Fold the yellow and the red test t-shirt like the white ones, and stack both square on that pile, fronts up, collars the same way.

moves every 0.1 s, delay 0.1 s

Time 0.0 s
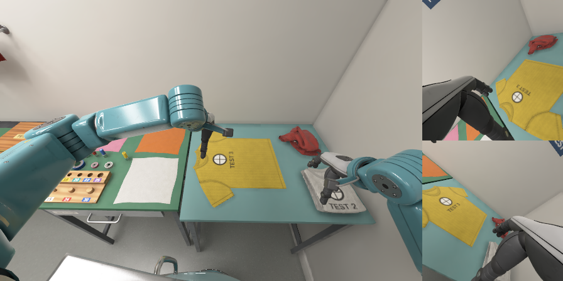C546 R579607312500600500518500598096t515488623i521606624m504606625e607601238 L498597342500600500482500402096t515512623i521394624m504394625e422566312 E510546

hold
E490508
E469528
E446548
E436556
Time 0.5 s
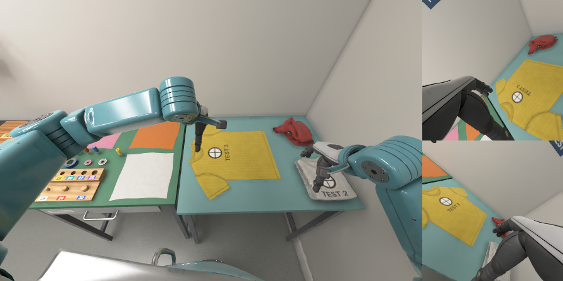C550 R573606317500600500511500599096t515488623i521606624m504606625e606600246 L490596342500600500489500401096t515512623i521394624m504394625e416565307 E506549

E449545
hold
hold
hold
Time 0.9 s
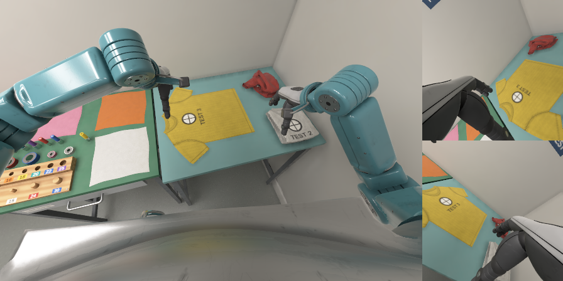C560 R554603332500600500490500600096t515488623i521606624m504606625e601596269 L468592339500600500510500400096t515512623i521394624m504394625e403562291 E494560

hold
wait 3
B504497503
B515489511
B528480521
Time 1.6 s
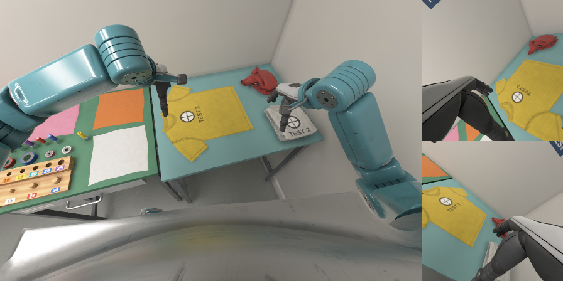C560 R553603333500600500490500599096t515488623i521606624m504606625e601596270 L467592339500600500510500401096t515512623i521394624m504394625e403562290 E494560

B538473528
B544469533
B545468534
B541470531
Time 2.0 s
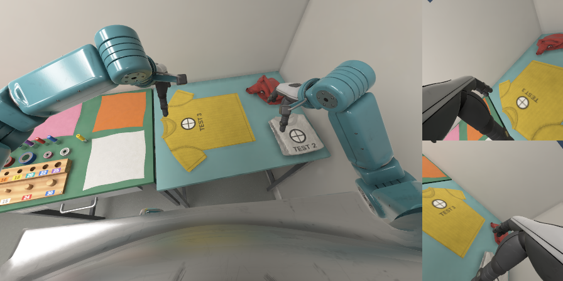C560 R553603333500600500490500599096t515488623i521606624m504606625e601596269 L467592339500600500510500401096t515512623i521394624m504394625e402562290 E494560

B534475525
B523484518
B510493508
hold
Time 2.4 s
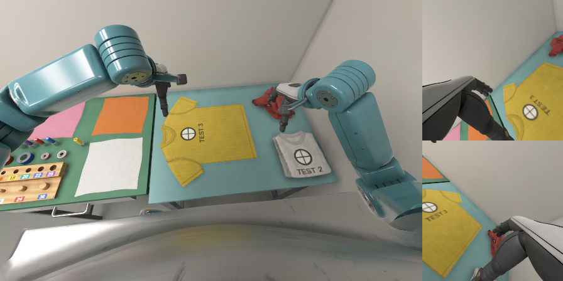C561 R553603332500600500490500599096t515488623i521606624m504606625e600596269 L467592339500600500510500401096t515512623i521394624m504394625e402561289 E494560

hold
hold
hold
hold
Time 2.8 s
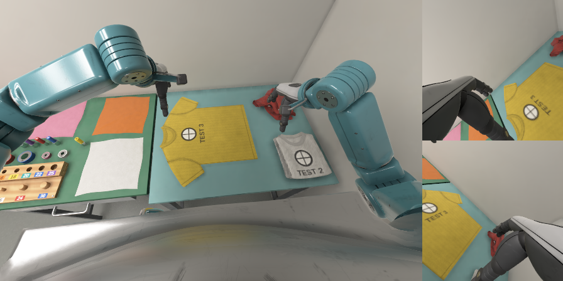C560 R553603333500600500490500599096t515488623i521606624m504606625e601596270 L467592339500600500510500401096t515512623i521394624m504394625e402562290 E494560

hold
hold
hold
hold
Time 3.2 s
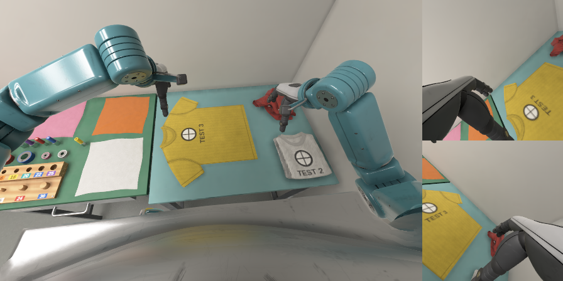C560 R553603333500600500490500599096t515488623i521606624m504606625e601596270 L467592339500600500510500401096t515512623i521394624m504394625e402562290 E494560

R500502500 L500502500e501505500
R500507500e500507500 L500507500e504519499
R500515500e500515501 L500515500e507533499
R500523500e500522500 L500523501e508542499
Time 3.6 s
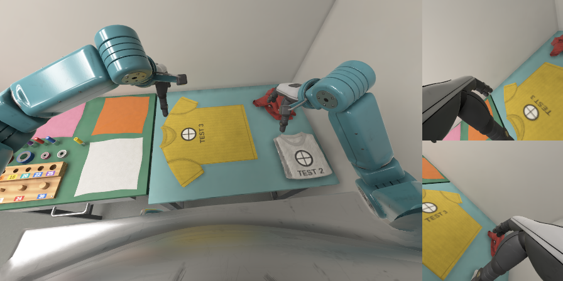C560 R553603332500600500490500599096t515488623i521606624m504606625e601596269 L467592339500600500510500401096t515512623i521394624m504394625e403564290 E494560

R500528500e501525499 L500529501e508546498
R500528501e501525499 L500529500e508543498
R500525500e500524500 L500525500500500500500e507538499
R500521500e500523502 L500521500e506534501
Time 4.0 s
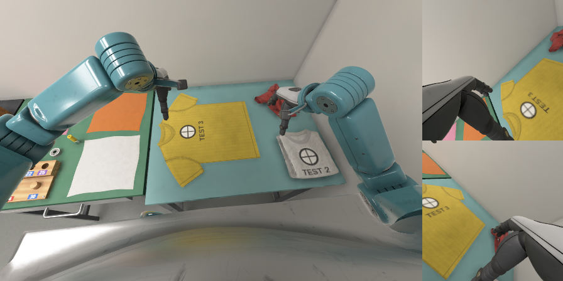C560 R553605330500600500490500599096t515488623i521606624m504606625e601597267 L467594337500600500510500401096t515512623i521394624m504394625e406572287 E494560

R500521500e500522503 L500521500e507534501
R500522500e501522503 L500522500e508535501
R500520500e500522504 L501520500e509536501
R501514500e499521507 L500514499e511533503
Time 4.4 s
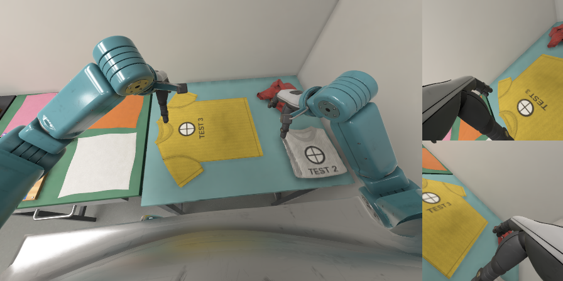C560 R553605328500600500490500599096t515488623i521606624m504606625e602597265 L468594334500600500510500401096t515512623i521394624m504394625e409578284 E494560

Re499512506 Le511523501
hold
hold
hold
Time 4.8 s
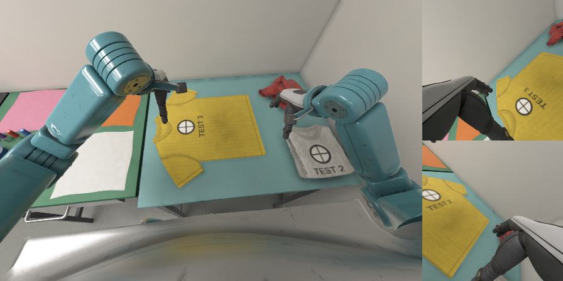C560 R554602326500600500490500599096t515488623i521606624m504606625e602597265 L468592332500600500510500401096t515512623i521394624m504394625e413582283 E494560

hold
hold
R499502505t500505501i500495501m500495500 L498502504t500496501i500505501m500505500
R497503512t500510501i500490501m500489500 L495505508t500490501i500510501m500511500
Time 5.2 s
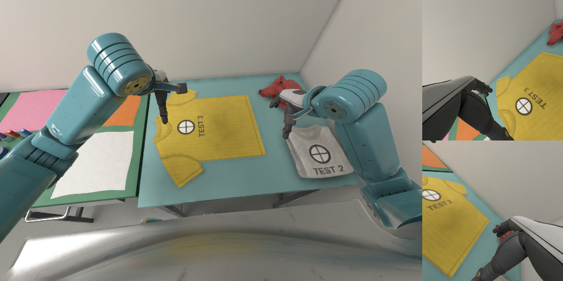C560 R554603326500600500490500599096t515488623i521606624m504606625e602597265 L468592333500600500510500401096t515512623i521394624m504394625e413582283 E494560

R496504520t500511501i500488501m500488500 L492508514t500489501i500512501m500512500
R495505525t500513500i500488500m500488500 L490511517t500487500i500512500m500512500
R494508530t500512500i500489500m500488500 L488514520t500488500i500511500m500512500
R494510532t500512500i500489500m500488500 L487517522t500488500i500511500m500512500
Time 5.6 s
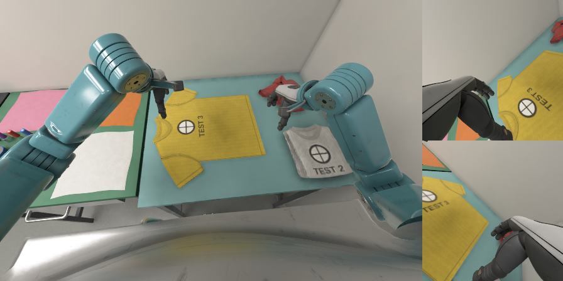C560 R552604333500600500490500599077t515500624i521592626m504593625e599597269 L465595338500600500510500401078t515500624i521408626m504407625e411582282 E494560

R494512533t500512500i500489500m500488500 L487519523t500488500i500511500m500512500
R494514533t500506500i500498500m500499500 L488520523t500494500i500502500m500501500
R494516532t501518498i500490499m500496499 L488522522t501482498i500510499m500504499
R494517531t500501500i500497500m500497500 L488523521501500500500t500499500i500503500m500503500
